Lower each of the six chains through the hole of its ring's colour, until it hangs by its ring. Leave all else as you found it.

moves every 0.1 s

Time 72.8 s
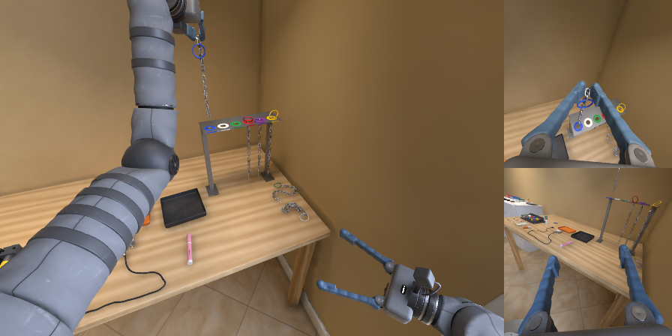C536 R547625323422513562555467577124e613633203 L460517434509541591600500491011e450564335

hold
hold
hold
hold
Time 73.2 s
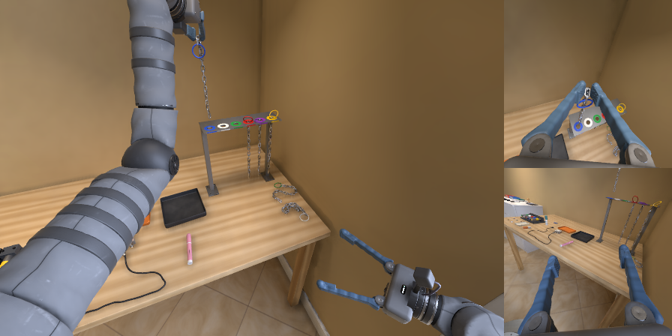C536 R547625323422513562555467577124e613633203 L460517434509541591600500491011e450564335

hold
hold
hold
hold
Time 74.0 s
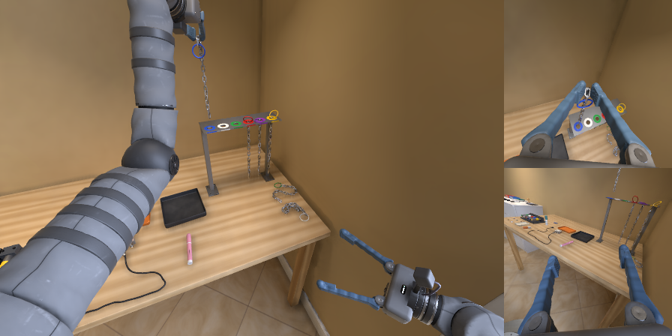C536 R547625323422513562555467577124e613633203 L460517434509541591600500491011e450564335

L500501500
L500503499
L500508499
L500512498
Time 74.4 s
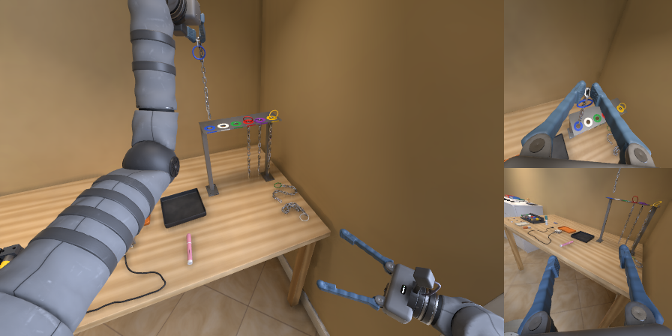C536 R547625323422513562555467577124e613633203 L460519434509541591600500491011e450565335

L500516499
L501519499
L501522500
L500526500498500501500
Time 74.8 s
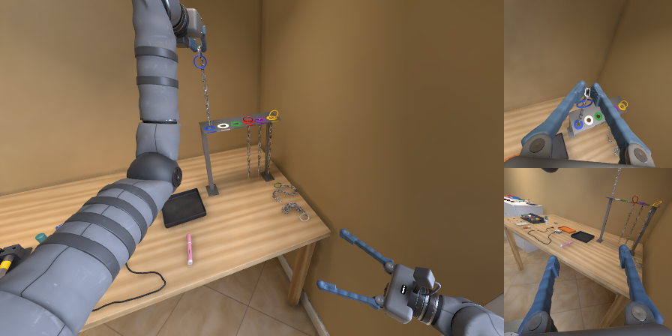C536 R547625323422513562555467577124e613633203 L460525433509541591600500491011e450571334

L500534500496500501500
L500545499492500501500
L500556499489500501500e492525496
L500564499486500501500e491524496
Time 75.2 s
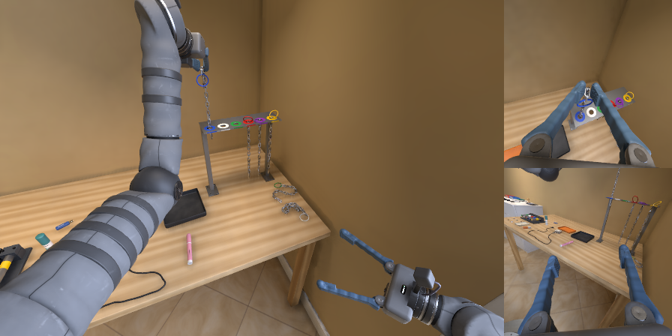C536 R547625323422512562555467577124e613633203 L460541433508549587600500491011e449579333

L499569499485500501500e491524495
L499569499485500501500e493525494
L497568499488500501500e495528492
L496564501491500501500e497531490
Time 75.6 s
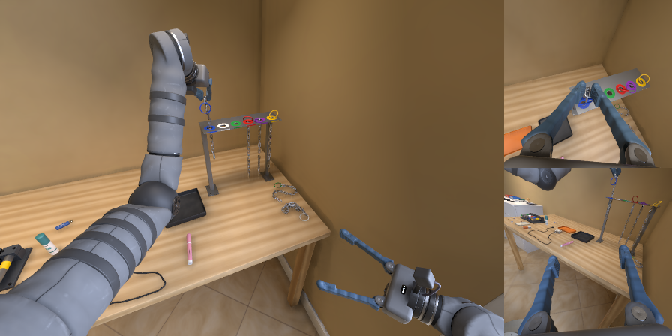C536 R547625323422513562555467577124e613633203 L459564433507562578600500491011e447588331

L497557504e501531489
L499548507
L503538509
L504530508
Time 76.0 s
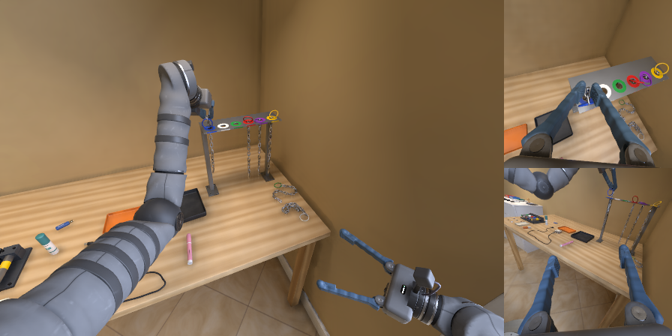C536 R547625323422513562555467577124e613633203 L459581435508565576600500490011e448597327

L504521505
L503514502
hold
hold
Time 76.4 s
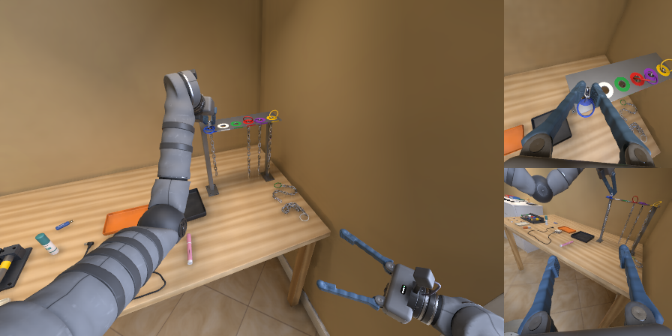C536 R547625323422513562555467577124e613633203 L460585436507564576600500491011e449600326

hold
hold
hold
L500500500500500500531
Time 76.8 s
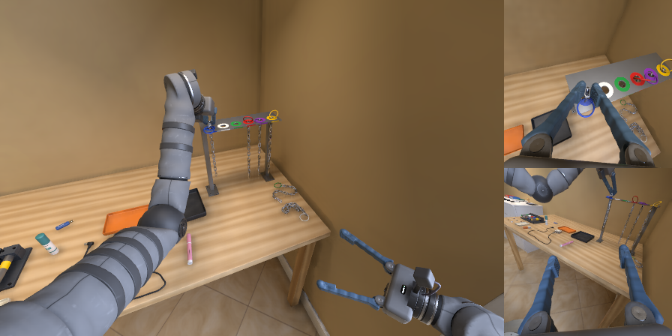C536 R547625323422513562555467577124e613633203 L460585436507564576600500491011e450600326

hold
hold
hold
hold
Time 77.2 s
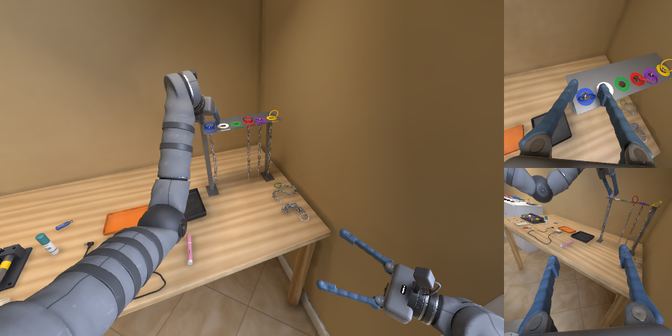C536 R547625323422513562555467577124e613633203 L460585436507564576600500491042e449600326

hold
hold
hold
hold
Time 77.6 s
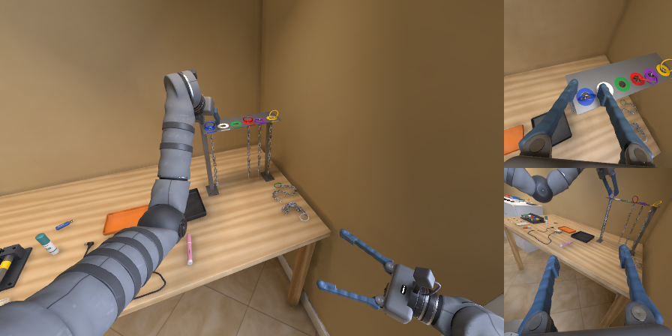C536 R547625323422513562555467577124e613633203 L460585436507564576600500491042e449600326

hold
hold
hold
hold
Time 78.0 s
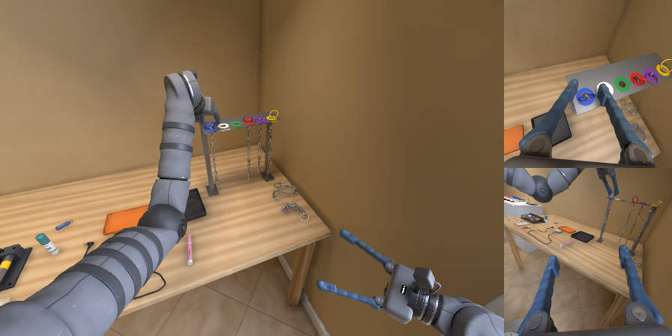C536 R547625323422513562555467577124e613633203 L460585436507564576600500491042e449600326

hold
hold
hold
hold
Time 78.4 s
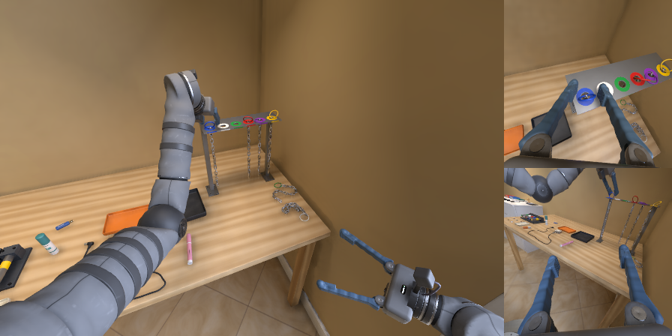C536 R547625323422513562555467577124e613633203 L460585436507564576600500491042e449600326

hold
hold
hold
hold
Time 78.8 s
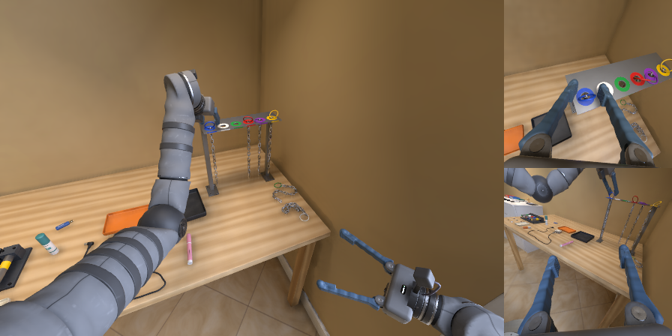C536 R547625323422513562555467577124e613633203 L460585436507564576600500491042e449600326

hold
hold
hold
hold
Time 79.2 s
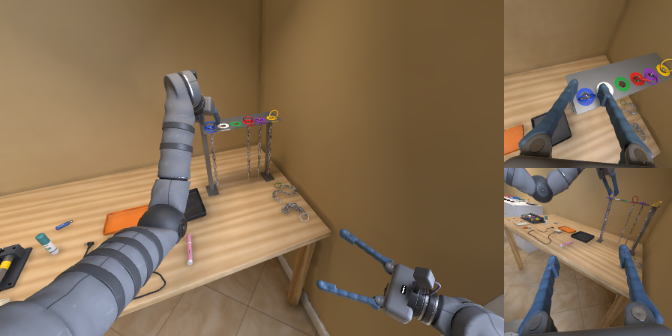C536 R547625323422513562555467577124e613633203 L460585436507564576600500491042e449600326

hold
hold
hold
hold
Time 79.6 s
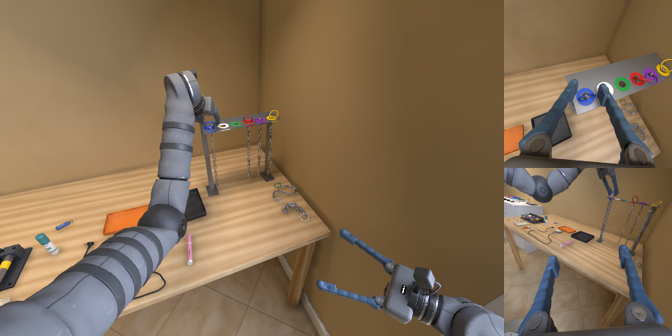C536 R547625323422513562555467577124e613633203 L460585436507564576600500491042e449600326

hold
hold
hold
hold
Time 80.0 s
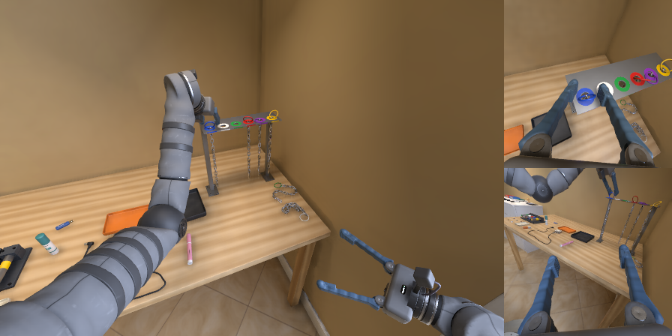C536 R547625323422513562555467577124e613633203 L460585436507564576600500491042e449600326

hold
hold
hold
R499500494 L500497498
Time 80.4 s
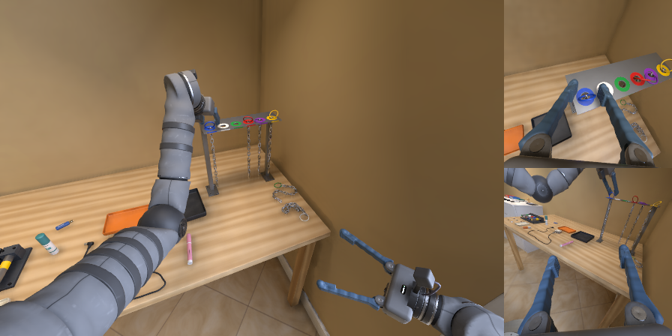C536 R547625323422513562555467577124e613633203 L460585436507564576600500491042e449600326

R497500487 L500494494500500500533
R495500477 L501490483
R494500472 L502489472
R495500472e494495471 L506493460e486518491
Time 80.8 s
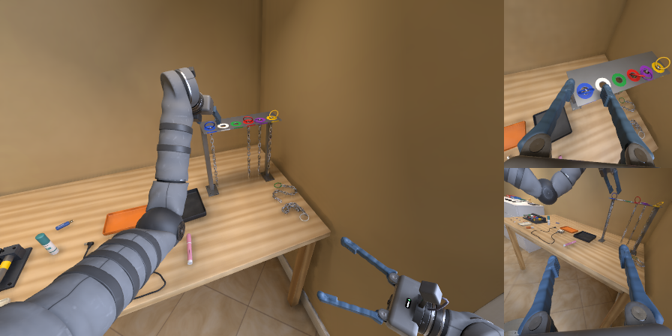C536 R546625317422513562556467577124e612632196 L460583432507564576600500491056e448602325

R495500477 L512501452
R497500486 L523515454499502500500
L535529460499503500500
L548542472499504500500
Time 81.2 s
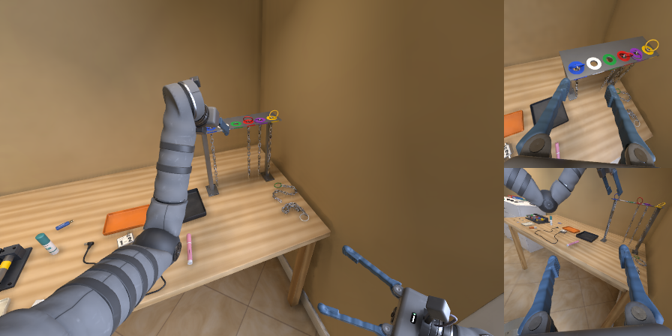C536 R544625311422513562556467577124e611631190 L468587415509564576599500489075e446611320

L556551480499504500500
L560555486499504500500e535532468
L562556489500504500500e535529466
L562556489500504500500e534526466
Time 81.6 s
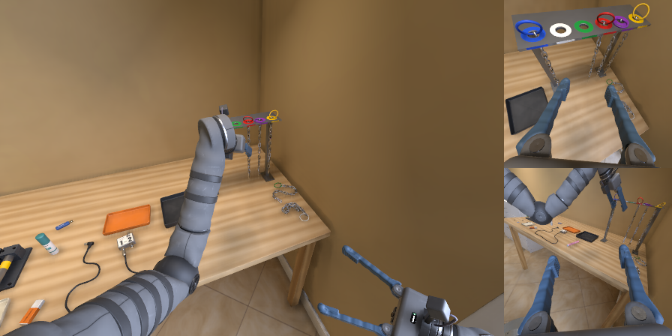C536 R544625311422512562555467577124e611631190 L486603411511564576599500485075e457623309

L562556489500504500500e534523465
L562556489500504500500e532519466
L562556489500504500500
L562556489500504500500
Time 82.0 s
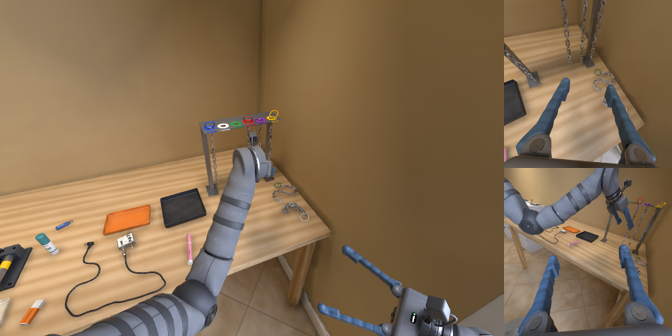C536 R544625311422513562555467577124e611631190 L510625407515565575598500480075e468629298

L562555488500504500500e516510478
L561556488501504500500e507507486
L560556489501504500500e502504493
L561557489500505499500e503500498
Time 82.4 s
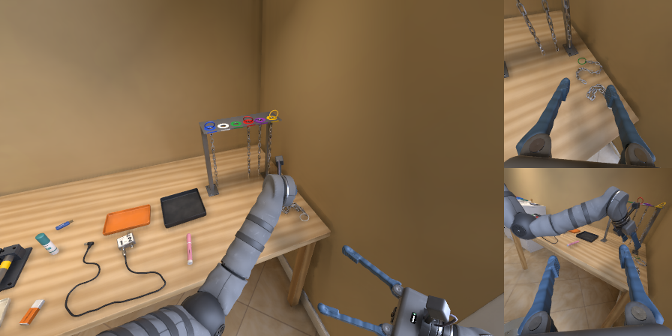C536 R544625311422513562555467577124e611631190 L531644403518564574597501476075e473632292

L561555489500505499500e508496501
L555551490500504499500e508492506
L549545491500504499500e509490509
L536534493e505490511
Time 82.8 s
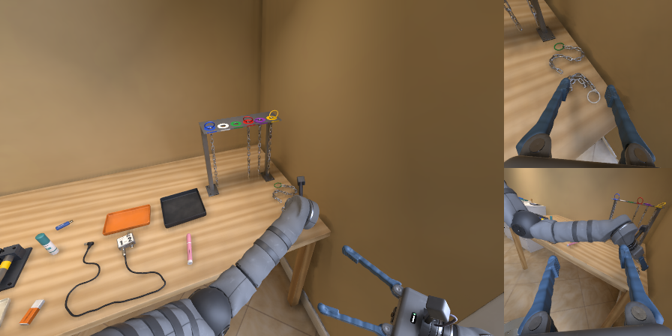C536 R544625311422513562555467577124e611631190 L550661400521564574596500472075e476629293

L524523496e505492508
L512513498
L505505500500501500500
hold
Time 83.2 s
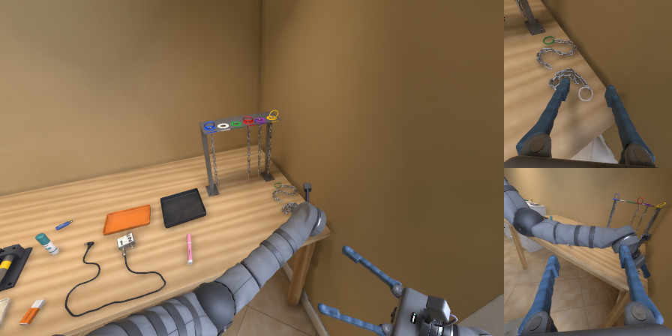C536 R544625311422513562555467577124e611631190 L554665399522564573596500471075e478627295

hold
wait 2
L498502501499500500460
L497503502499500500460
L496506504498499500460
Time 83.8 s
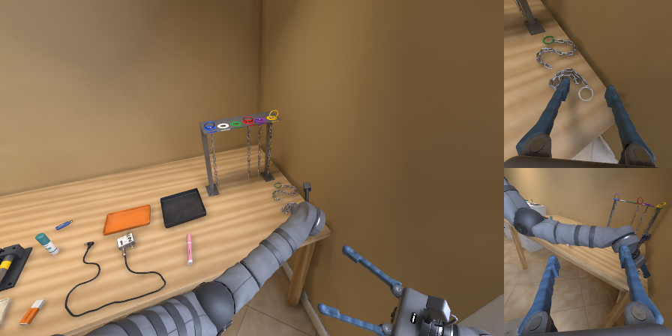C536 R544625311422513562555467577124e611631190 L554666399523565573595500470075e478627295

L496507505498499501500
L496508506498498501500
L495508506498499501460
L495508506497499501482
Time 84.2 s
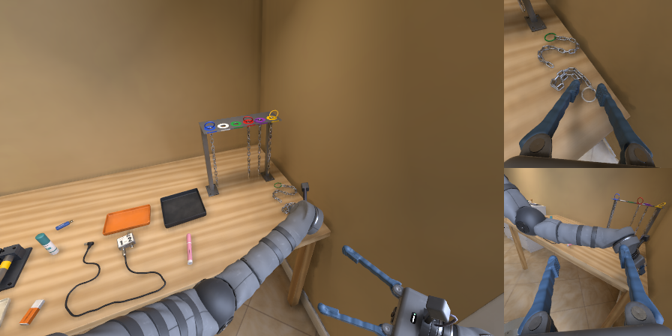C536 R544625311422513562555467577124e611631190 L552668401521567572596500472035e479626296

L495509505497499501500
L496510505497498500500
L496512504
L498514503499499500500
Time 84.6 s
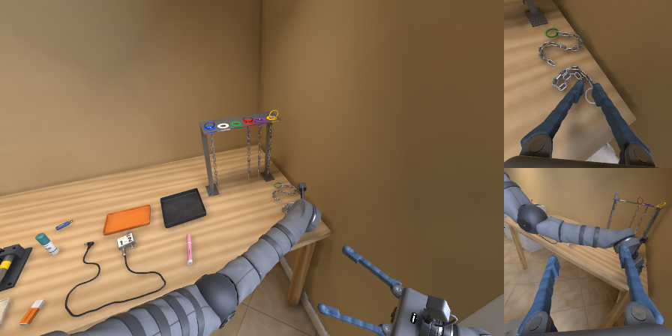C536 R544625311422513562555467577124e611631190 L551671402520569570596500473018e479624298

L499517502
L500515501
L499511499
L497505495
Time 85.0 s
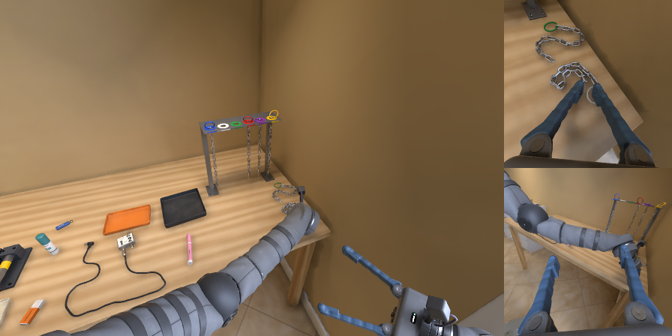C536 R544625311422513562555467577124e611631190 L551677403519569570596500474018e481623298

L495503489
L492503481
L489503475e481522484
L488503471
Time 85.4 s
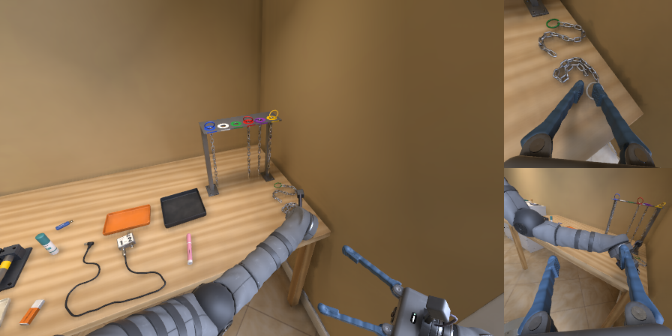C536 R544625311422512562555467577124e611631190 L549676399519569570596500474018e477628294

L488503472
L490504476
L492504482
L495499489
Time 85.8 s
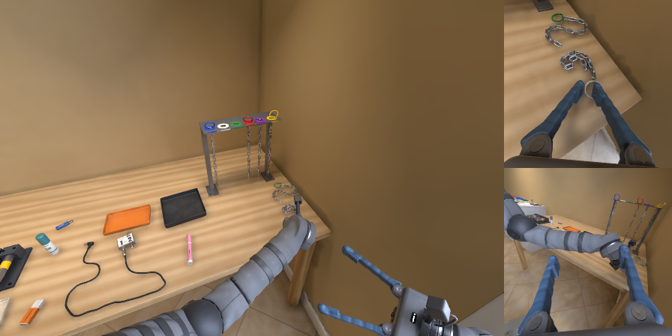C536 R544625311422512561555467577124e611631190 L546676392520568570596499474018e472635288

L497491494499500501540
L501483499500499501540
L506477505502498500540
L510479508503496500540
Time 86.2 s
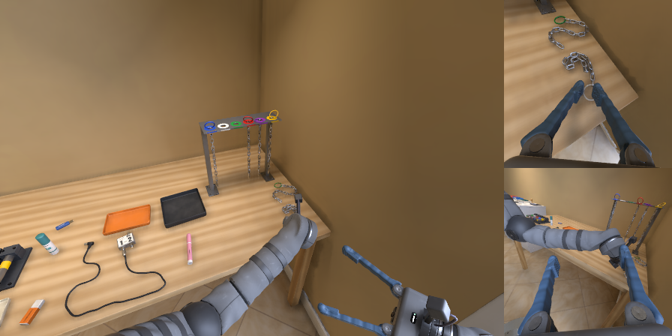C536 R544625311422513562555467577124e611631190 L545672390519569570597500474018e472635288

L512481510504495499540
L512485509504496499540e511490509
L509490507504497499517e505491510
L505494505
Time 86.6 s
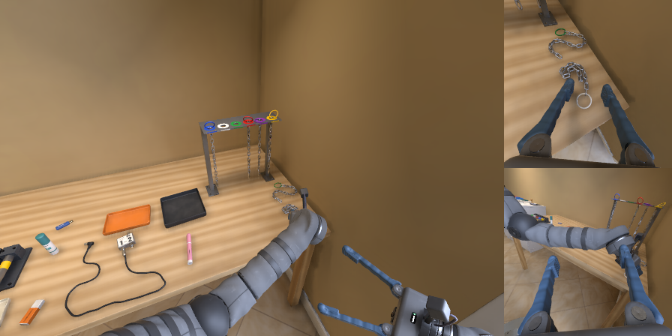C536 R544625311422513562555467577124e611631190 L549666393516565574598500479058e475631291

L502498502501499500500
hold
hold
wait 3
L500503504500500500460
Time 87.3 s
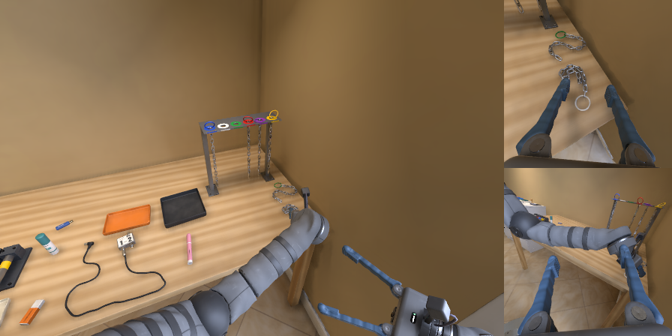C536 R544625311422513562555467577124e611631190 L550665394515564575598500480075e476631292

L500508508500501500500
L500515513500502500500
L500519515500503500500
L500522513
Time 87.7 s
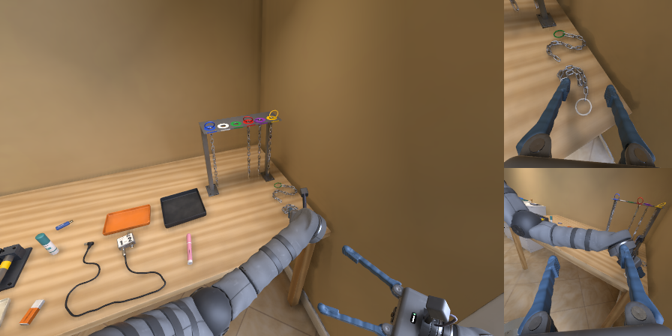C536 R544625311422513562555467577124e611631190 L550669397516565575598500478066e477629293

L500522508
L500519504
L500515501
hold
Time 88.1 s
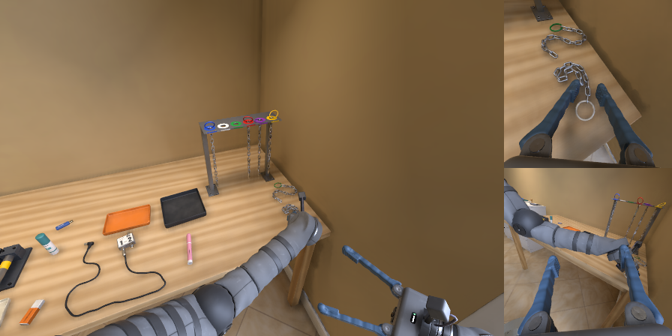C536 R544625311422513562555467577124e611631190 L550676399517565574597500477035e478628294

hold
hold
L500504500500501500490
L500504500500501500490
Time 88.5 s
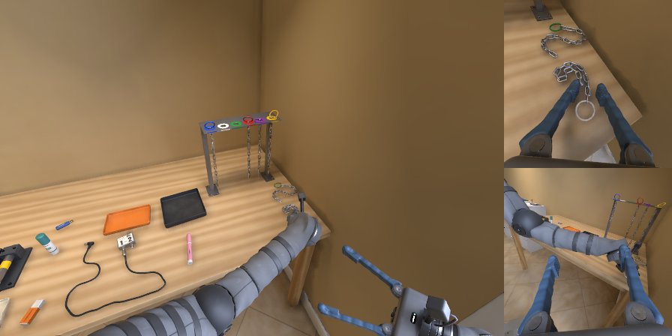C536 R544625311422513562555467577124e611631190 L550676400518564575597500477034e478628294

L500504500500500500490
hold
L498504500499500500474
hold
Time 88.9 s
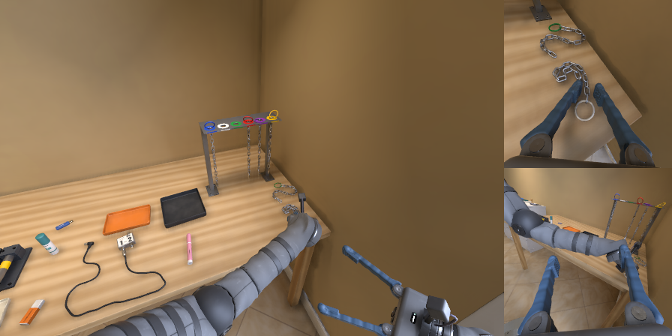C536 R544625311422512562555467577124e611631190 L550676400518564575597500477025e478628294

hold
hold
hold
hold
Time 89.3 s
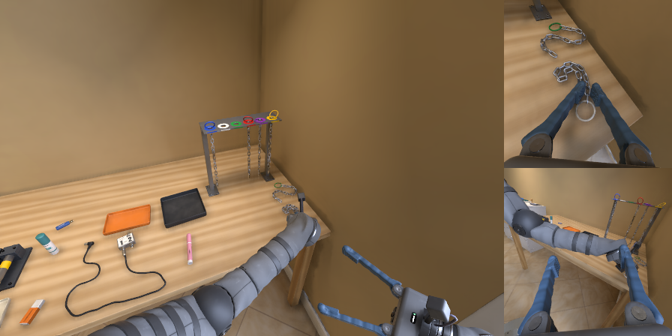C536 R544625311422513562555467577124e611631190 L550676400518564575597500476012e478628294

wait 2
L500497499
L500489500
L499471502e495498506
L498453505e494495511
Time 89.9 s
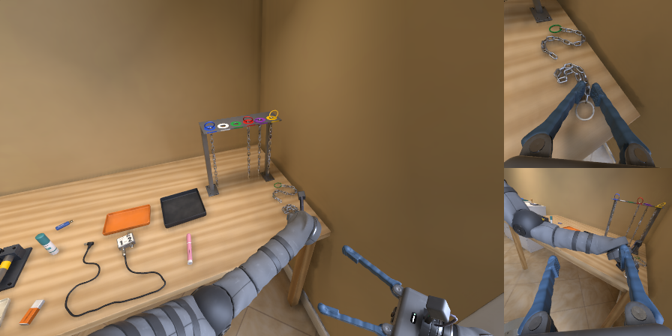C536 R544625311422512562555467577124e611631190 L550675399518564574597500476012e477628294

L497436507e494491516
L497426507e496486519
L497420508500499501500e499481523
L496418509501499501500e501477525
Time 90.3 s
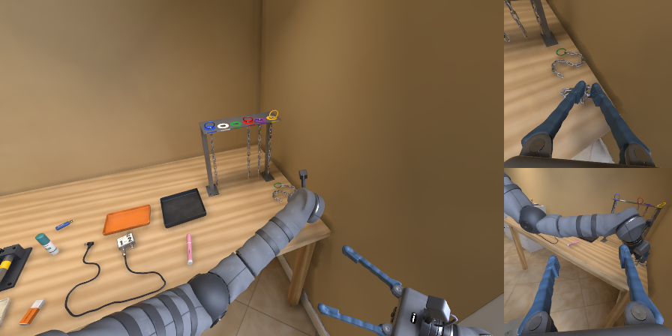C536 R544625311422512561555467577124e611631190 L549653402518564574597499476012e475625300

L497418508502498500500e503474525
L497420506503497500500e504474523
L496425505504497499500e504475521
L494431504505497500500e502476519
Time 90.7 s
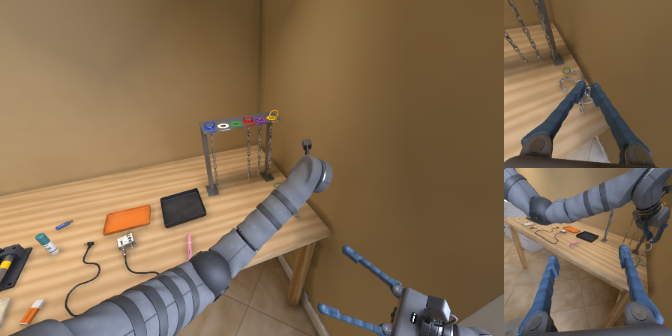C536 R544625311422512562555467577124e611631190 L547623404517562577598500479012e476616308

L489435506506496500500e499477518
L485436508506496499500e497476519
L478432511506496499500e494473521
L473427513505496499500e491469524
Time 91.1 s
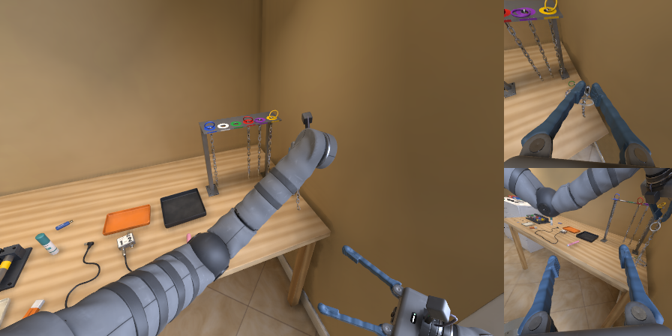C536 R544625311422512562555467577124e611631190 L544604406514557581598500483012e475608314

L467422515505496499500e489465526
L462421517505496499500e486461526
L457420520506496500500e483460526
L453420521506496500500e481457524
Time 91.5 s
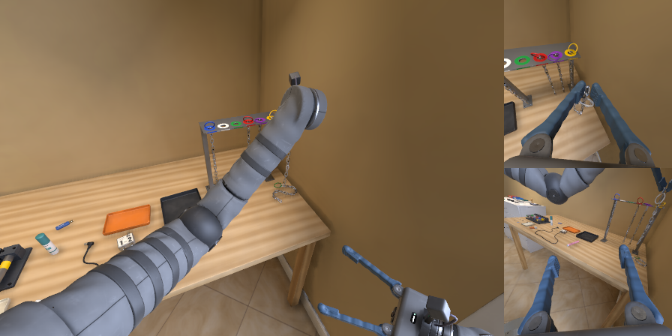C536 R544625311422512562555467577124e611631190 L532578411511552585599500487012e470596323

L450420522506496500500e480455523
L449420523506496499500e480453520
L449420523506497499500e481452517
L449420523506497499500e483449514
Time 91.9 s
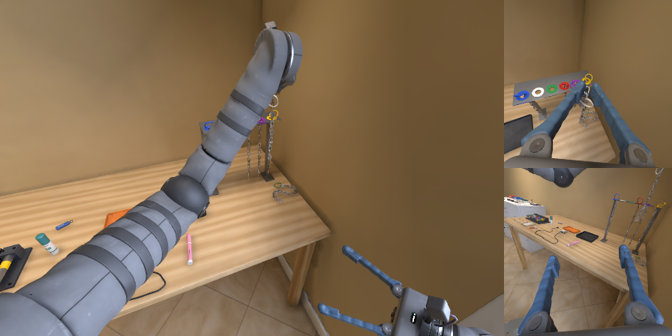C536 R544625311422513562555467577124e611631190 L516551419507546588600501492012e464580330

L449420522505497499500e484447511
L448422522504497499500e494447507
L449432522e495452503
L450445522502499500500e498461501
